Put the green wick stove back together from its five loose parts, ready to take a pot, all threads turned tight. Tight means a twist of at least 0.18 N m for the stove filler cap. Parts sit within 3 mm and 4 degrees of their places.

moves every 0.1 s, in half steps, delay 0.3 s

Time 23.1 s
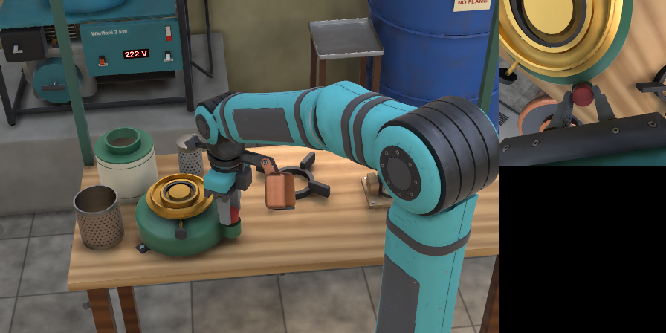C538 R477757535500600500544500590033

hold
R500498498500502500521
hold
hold
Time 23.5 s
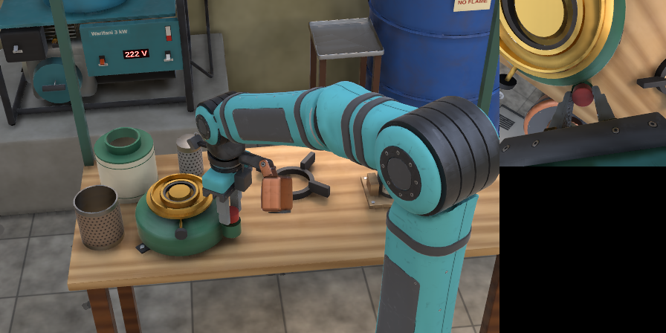C538 R477757535500600500548500587033

hold
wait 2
R500468502500496500500
R498438508500490500500
R488410527500478500500
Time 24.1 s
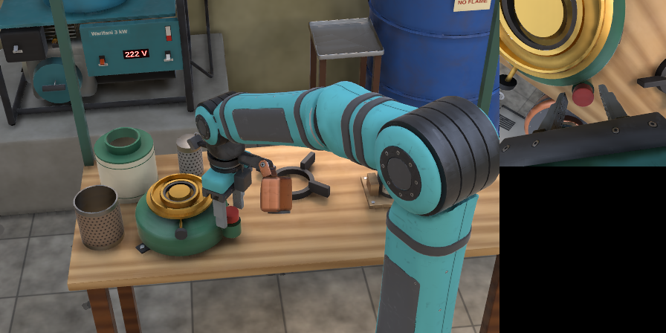C538 R477757535500600500549500587054

R479406551500470500522
R465422580500464500500
R456444601500462500500
R451468615500460500500
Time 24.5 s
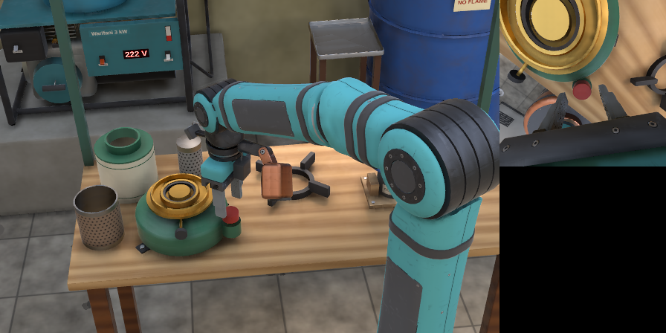C538 R476749537500600500544500590054

R449484621500460500500
R449496621502460500500
R447502621502460502500
R447508621502462502500
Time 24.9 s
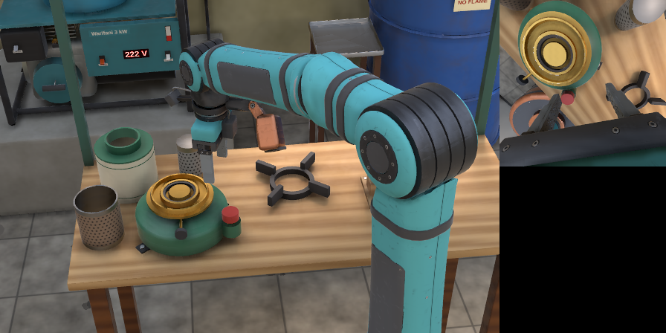C538 R469738553500600500523500597076

R449512617502462502500
R458520598502468500500
R470522570502476500500
R484516537502486500500
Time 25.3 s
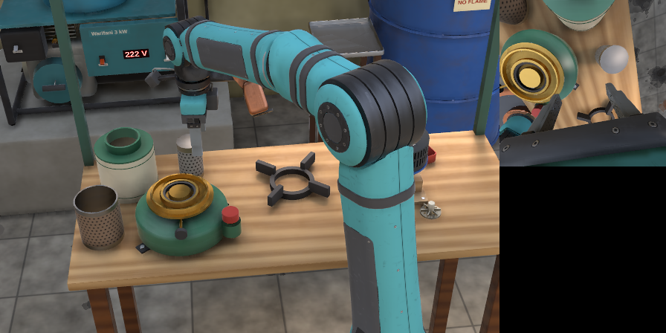C538 R459738574500600499499501600076

hold
hold
hold
hold
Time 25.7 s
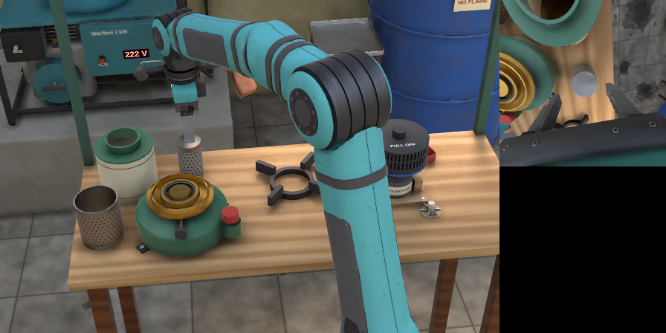C538 R453742588500600500482500598076

R500522500
R500544500
R500564500
R502566498
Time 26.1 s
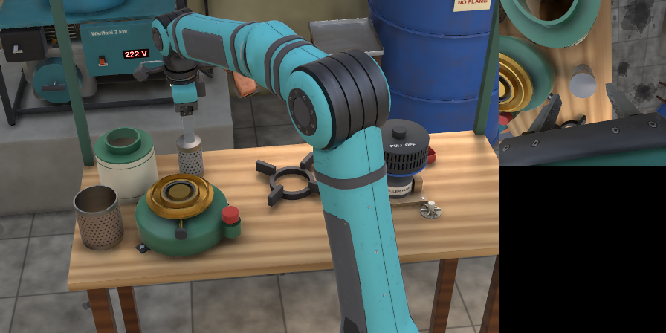C538 R453742589500600500482500598076

R502556498
R502542498500500500500
R500522498
hold
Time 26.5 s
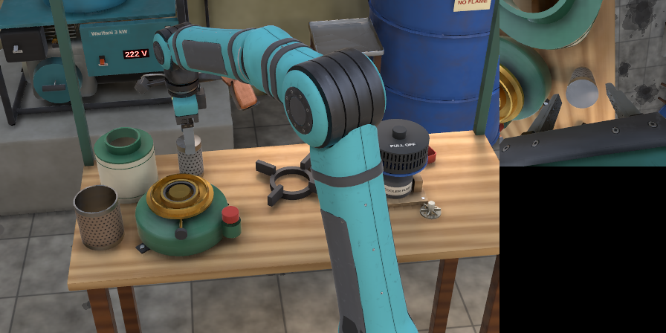C538 R453752589500600500482500598076

R500500498
R502498498500500500460
R502498498500500500460
R502498500500500500460
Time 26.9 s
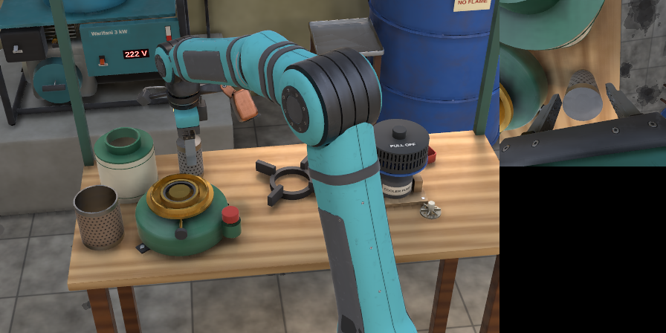C538 R453758589500600500482500598076

R500498500500500500460
R500498500500500500490
R500498498500500500490
R502498498500500500490
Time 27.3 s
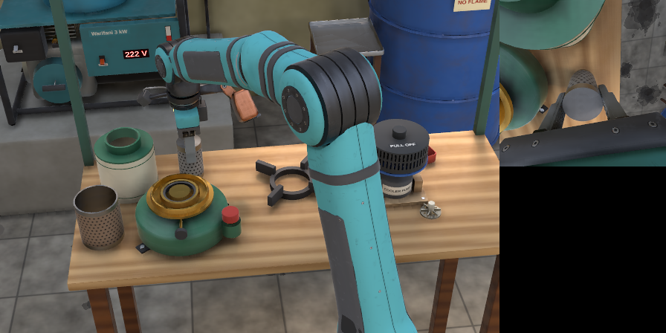C538 R453758589500600500482500598053

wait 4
R500468498500496500500
R500436496500490500500
R500398492500480500500
R501380482500472500500
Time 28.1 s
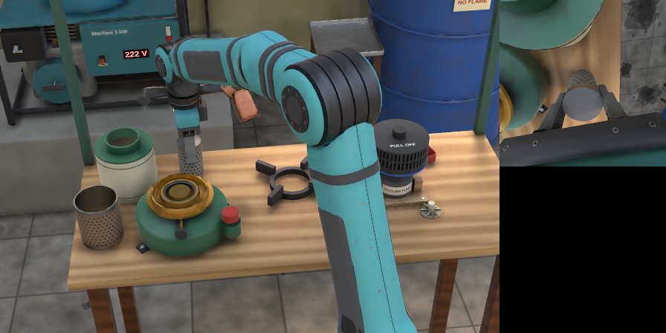C538 R453758589500600500482500598053

R500372468500466500500
R499378450500464500500
R499396424500462500500
R496422400500462502500
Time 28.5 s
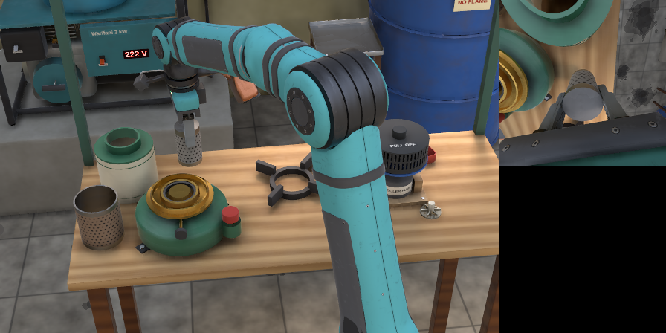C538 R453744588500600500472500596053

R495452379500462502500
R496478372500462500500
R496502370500464500500
R498518376498464500500
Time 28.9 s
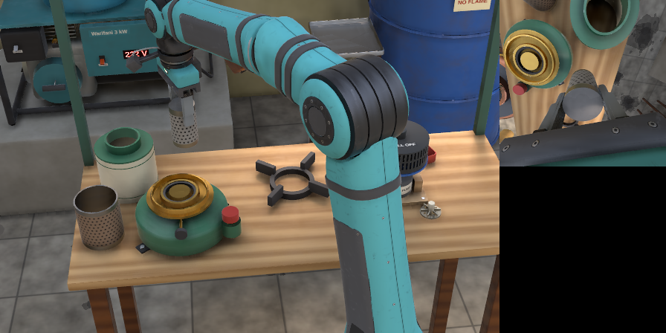C538 R452726576500600500451500587053

R498530402498470500500
R500536434498476500500
R500528468
hold
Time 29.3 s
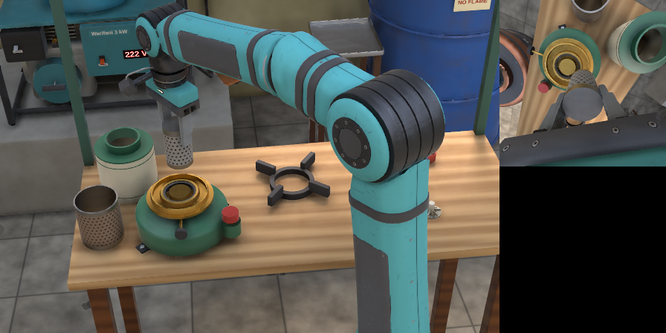C538 R452724554500600500433500574053

hold
hold
hold
hold
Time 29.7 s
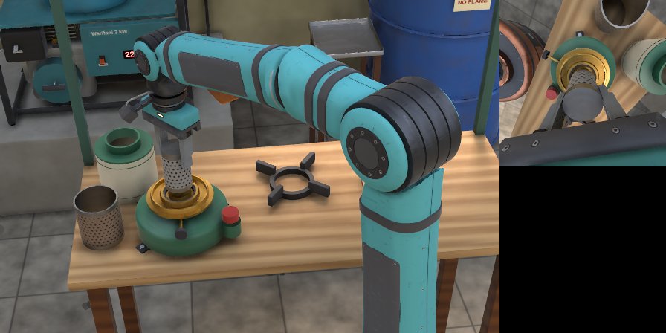C538 R451730546500600499425501567053

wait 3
R502512498
R502528498
R502538498502500502500
R502532500
R502518498
R502506498
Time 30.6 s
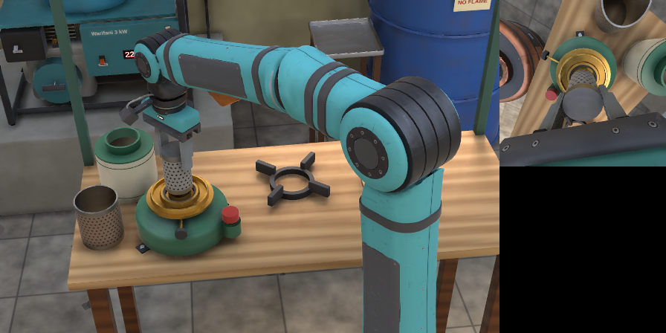C538 R452732546500600499425501567053

hold
hold
R502500500500500500523
hold
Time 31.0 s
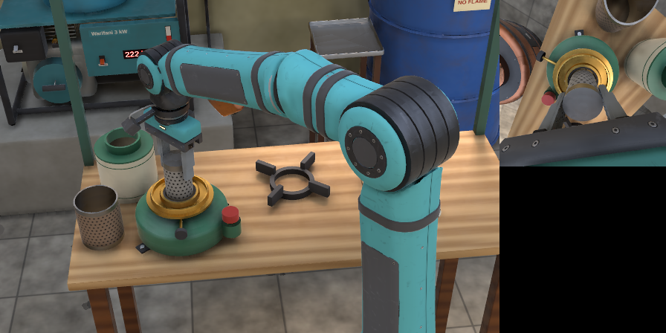C538 R452736546499600500425499567053

hold
hold
R500496498
hold
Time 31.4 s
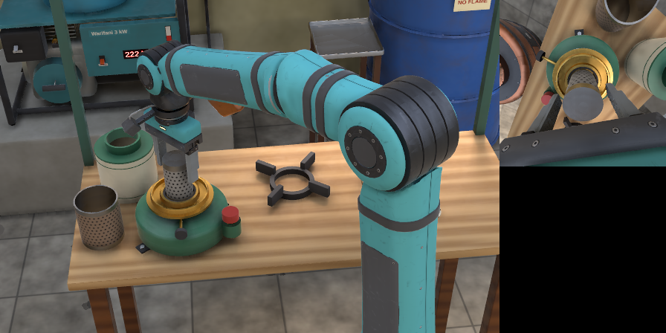C538 R452737546500600500425500567076

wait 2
R502470498
R502444498500498500500
R496426498500492500500
R488432495500484500500
R474444496500472500500
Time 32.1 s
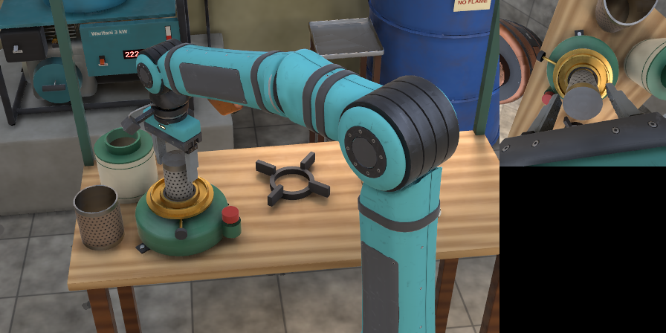C538 R452735546500600500425500567076

R462456494500462500500
R454468493500456500500
R448480491500456500533
R446488491500456500500
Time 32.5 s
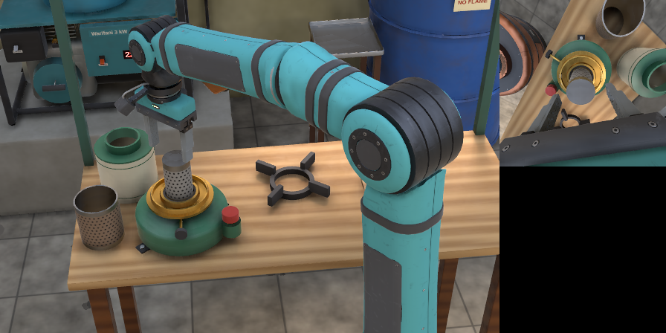C538 R449723545500600500418500558076

R444492491500456502500
R442498490500456502500
R444502491500456502500
R444504491500456500500
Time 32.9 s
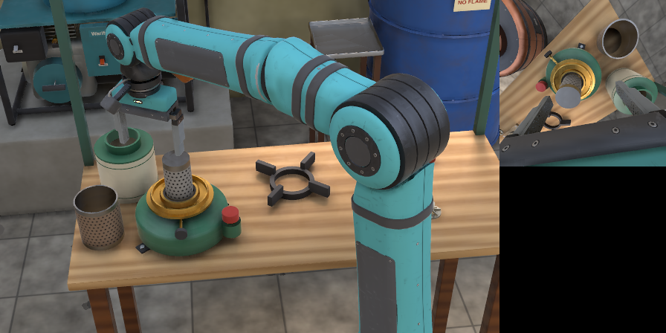C538 R440720544500600500406500534109

R444508491500456500500
R444512491500456500500
R446514491500456502500
R450520493500456502500
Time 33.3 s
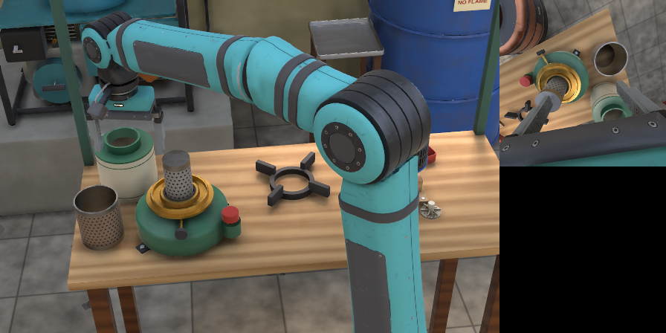C538 R430721542500600500400500507109

R452526493500456502500
R456532493500456500500
R462538494500456500500
R468542494500456500500
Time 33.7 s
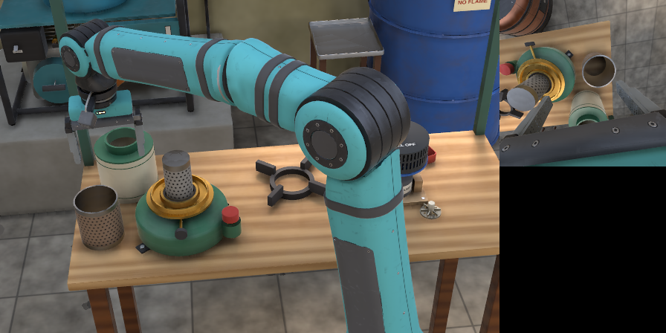C538 R420724541500600500402500480109

R474546494500456502500
R482550495500456502500
R488552497500456502500
R496544498500464500500
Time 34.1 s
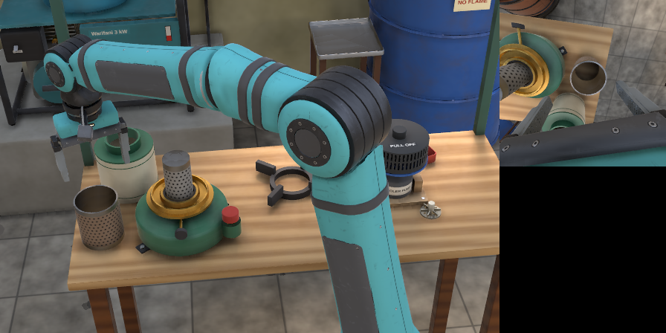C538 R413731540500600500411500454109

R498534500500472500500
R500518498500484500500
hold
hold
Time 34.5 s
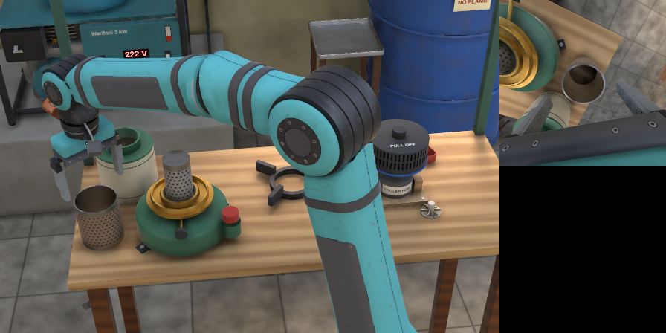C538 R411740540500600500425500434109

hold
R502518500
R502538500
R502556500
R502556500
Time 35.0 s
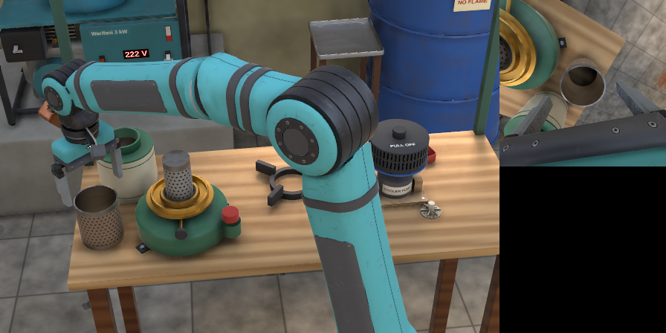C538 R410742539500600500429500430109

R504550498
R502538498
R502522498
hold
